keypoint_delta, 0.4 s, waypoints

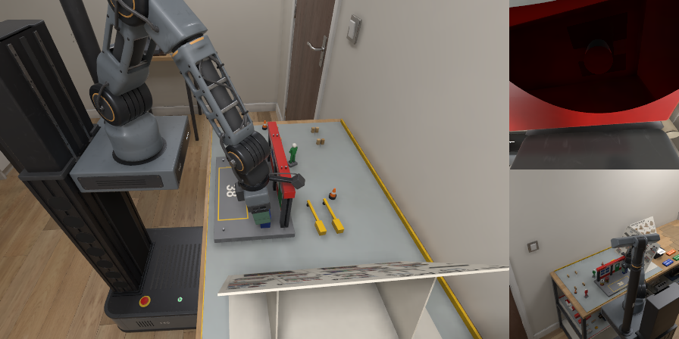R 20 526 433, 17 99 1, 8 0 -100, 58. Base. Camera 609, 0 67 74, 100 -1 0

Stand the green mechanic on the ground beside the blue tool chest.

R510417507491499509466507509 B500500500
